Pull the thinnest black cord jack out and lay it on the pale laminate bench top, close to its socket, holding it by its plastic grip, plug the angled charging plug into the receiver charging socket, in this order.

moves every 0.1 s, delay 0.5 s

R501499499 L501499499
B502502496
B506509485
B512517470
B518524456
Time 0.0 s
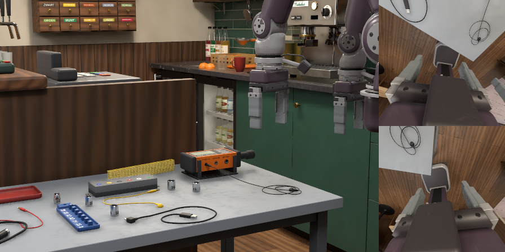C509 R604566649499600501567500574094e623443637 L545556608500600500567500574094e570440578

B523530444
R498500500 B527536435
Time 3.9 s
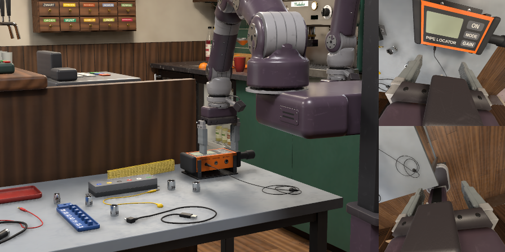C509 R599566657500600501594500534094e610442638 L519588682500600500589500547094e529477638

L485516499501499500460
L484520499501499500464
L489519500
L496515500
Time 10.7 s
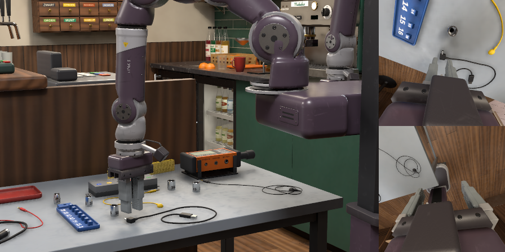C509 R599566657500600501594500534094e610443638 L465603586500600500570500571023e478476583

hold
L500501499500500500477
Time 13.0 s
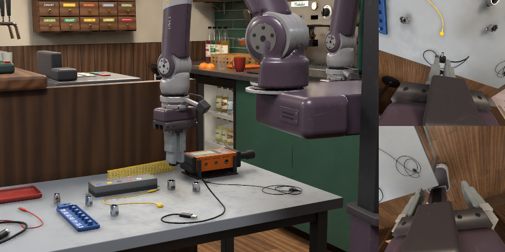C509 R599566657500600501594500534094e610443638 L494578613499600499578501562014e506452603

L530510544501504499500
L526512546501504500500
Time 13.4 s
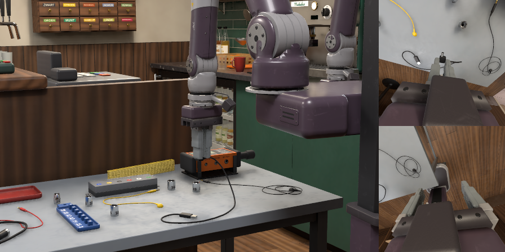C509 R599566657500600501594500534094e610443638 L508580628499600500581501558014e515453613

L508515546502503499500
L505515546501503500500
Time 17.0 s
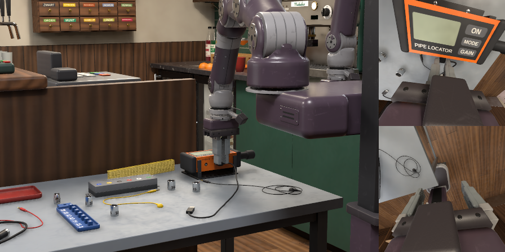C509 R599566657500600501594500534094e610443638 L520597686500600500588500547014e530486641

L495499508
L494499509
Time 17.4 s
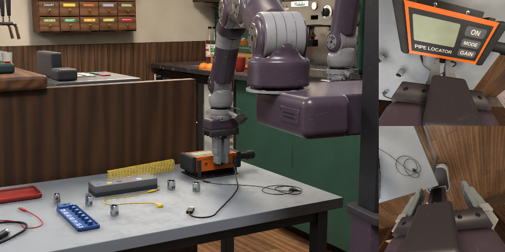C509 R599566657500600501594500534094e610443638 L520597686500600500588500547014e530487641

L499499502
L500499499
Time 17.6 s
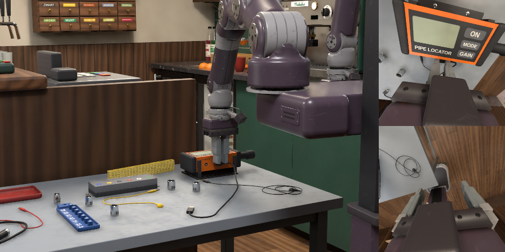C509 R599566657500600501594500534094e610443638 L520597687500600499588500547014e529488642

L501499498
hold
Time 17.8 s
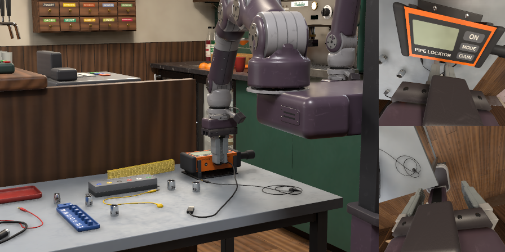C509 R599566657500600501594500534094e610443638 L520597687501600499588500547014e529489642

hold
hold
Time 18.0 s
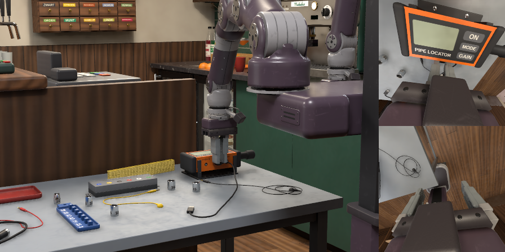C509 R599566657500600501594500534094e610443638 L520597687500600500588500547014e529488642

hold
L500499499500500500510
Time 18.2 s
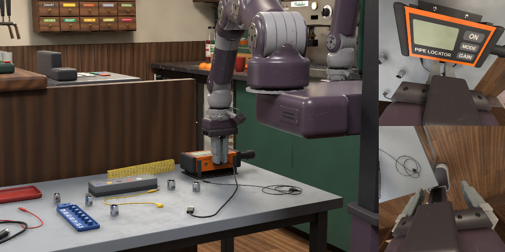C509 R599566657500600501594500534094e610443638 L520597687500600501588500547014e530487641

L500497499500500500514
L501491498
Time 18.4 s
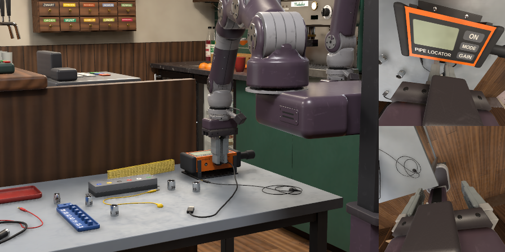C509 R599566657500600501594500534094e610443638 L520597687500600501588500547014e530487641

L502485495500500500508
L505478491
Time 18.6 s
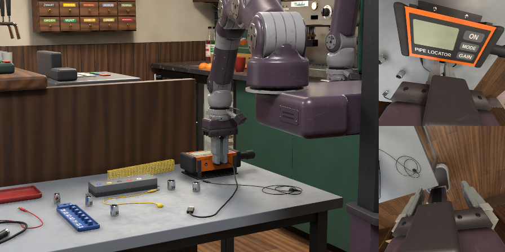C509 R599566657500600501594500534094e610442638 L520597687499600501588500547014e530487641

L508471486500500500510
L511467481
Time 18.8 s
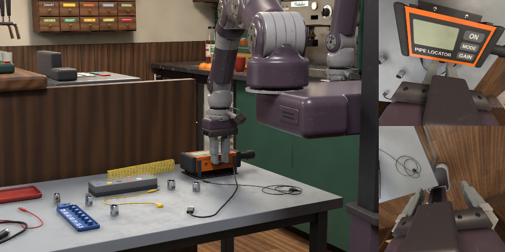C509 R599566657500600501594500534094e610442638 L520597687499600501588500547028e530487641

L512466478499500500504
L509472482
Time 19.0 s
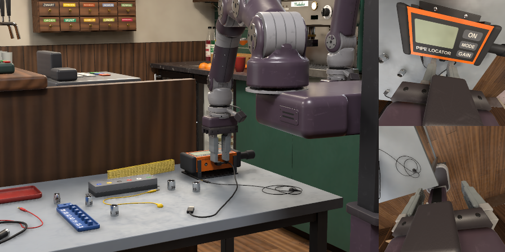C509 R599566657500600501594500534094e610442638 L520595687499600501588500547037e530485641

L506482488
L503491494
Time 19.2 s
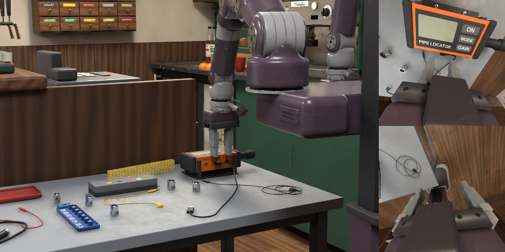C509 R599566657500600501594500534094e610442638 L521590685499600501588500547046e530481640

L501497498
hold
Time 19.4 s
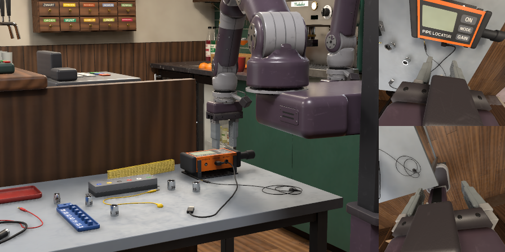C509 R599566657500600501594500534094e610443638 L523583680499600502588500547050e532473637

hold
hold
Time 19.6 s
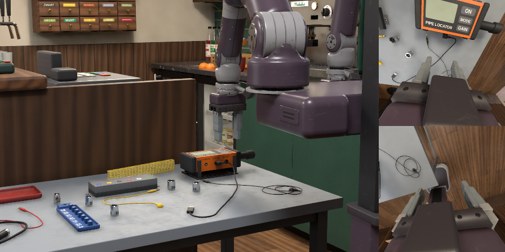C509 R599566657500600501594500534094e610443638 L525577677499600501588500547050e533466634

hold
hold
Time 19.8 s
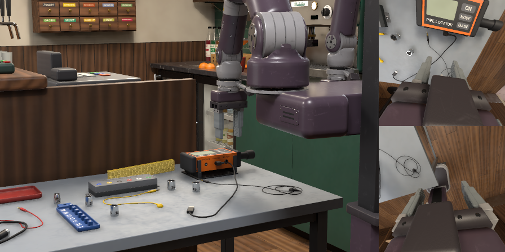C509 R599566657500600501594500534094e610443638 L525576676499600501588500547050e534464632

hold
hold
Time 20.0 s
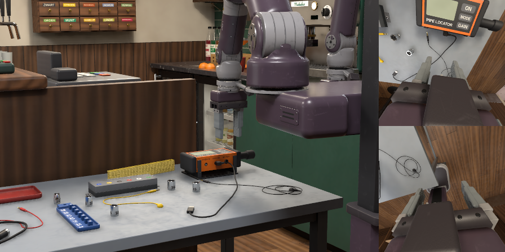C509 R599566657500600501594500534094e610443638 L525576676499600501588500547050e534464632

hold
hold
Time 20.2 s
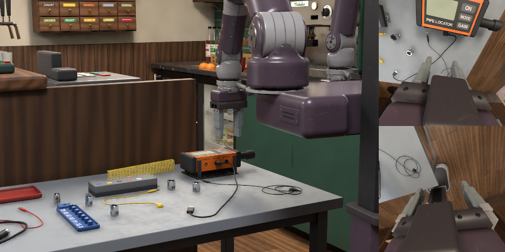C509 R599566657500600501594500534094e610443638 L525576676499600500588500547050e534464632

hold
hold
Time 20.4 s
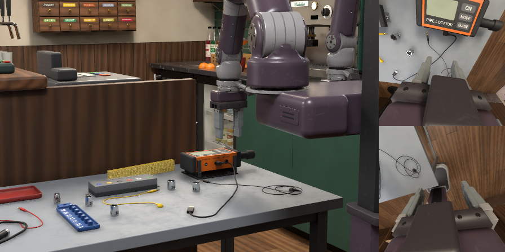C509 R599566657500600501594500534094e610443638 L525576676499600500588500547050e534464632

hold
hold
